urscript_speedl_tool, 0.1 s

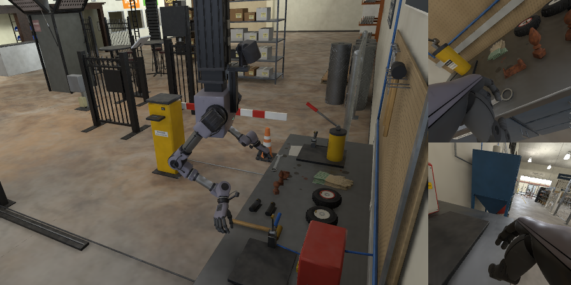R 28 1104 1283, 31 88 -36, -49 -17 -85, 39, tips 15 20 124, 23 74 125, 5 74 125, -13 74 122, -34 75 109. L 332 1127 2061, 0 100 0, -97 0 23, 20, tips 16 -22 108, 23 -71 110, 5 -43 75, -11 -40 66, -27 -37 60. Base. Camera 1196, -2 42 91, 100 5 0

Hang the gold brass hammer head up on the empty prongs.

speedl(in_tool([0.000, 0.000, 0.000, 0.00, 0.00, 0.00]), a=5) # right
rq_move(153) # right
set_thumb([0.000, 0.000, 0.000]) # right
set_index([0.000, 0.000, 0.000]) # right
set_middle([0.000, 0.000, 0.000]) # right
set_ring([0.000, 0.000, 0.000]) # right
set_little([0.000, 0.000, 0.000]) # right
speedl(in_tool([0.000, 0.000, 0.000, 0.00, 0.00, 0.00]), a=5) # left
rq_move(203) # left
set_thumb([0.000, 0.000, 0.000]) # left
set_index([0.000, 0.000, 0.000]) # left
set_middle([0.000, 0.000, 0.000]) # left
set_ring([0.000, 0.000, 0.000]) # left
set_little([0.000, 0.000, 0.000]) # left
set_base([0.177, 0.180, 0.10])
